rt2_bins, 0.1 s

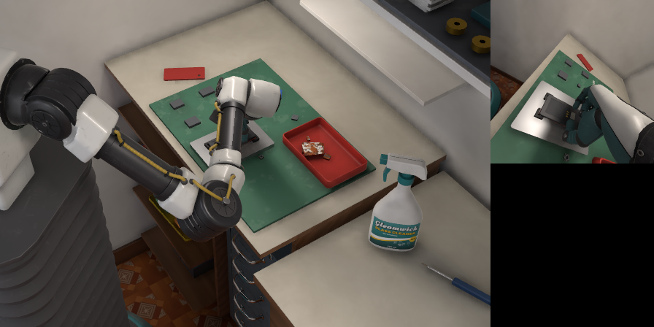R 410 -353 939, 0 0 -100, 69 72 0, 12, tips 17 28 107, 17 68 108, 6 43 75, -10 40 67, -22 39 60. Base. Camera -760 -795 2172, 64 23 -73, 33 -94 -1

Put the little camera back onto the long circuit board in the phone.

0 126 122 128 128 128 103 226 128 128 128 128 127 128 128 128 128 128 128 128 128 128 128 128 128 128
